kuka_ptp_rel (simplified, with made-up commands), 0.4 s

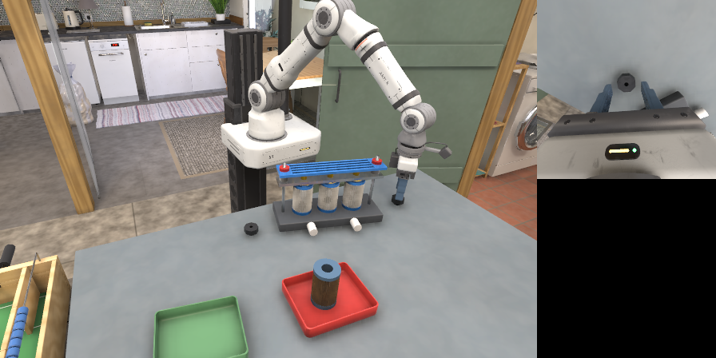R joints -15 39 93 0 48 -26, 620 154 47, -1 -1 -100, 67 -74 0, 52. Torso joints 494. Camera 1187 -577 583, -76 40 -51, 46 89 0

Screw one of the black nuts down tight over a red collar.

PTP_REL {A1 0.00, A2 2.34, A3 0.34, A4 -0.02, A5 -2.59, A6 0.26}
GRIP(11.8)
